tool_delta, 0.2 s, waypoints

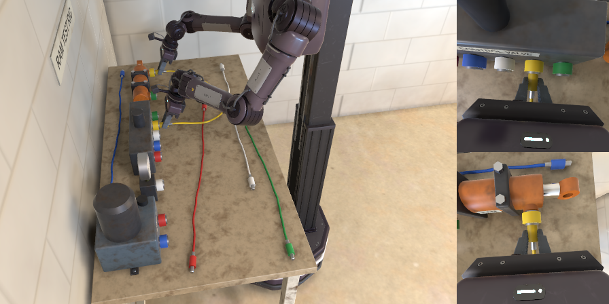R -324 1032 1665, -42 91 -7, -18 0 98, 18. L -260 1032 1281, -41 91 -7, -17 0 99, 18. Base. Camera 1088, -1 68 73, 100 1 0

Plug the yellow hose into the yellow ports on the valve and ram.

R498500498500500500522 L497500499500501500522 B500500500
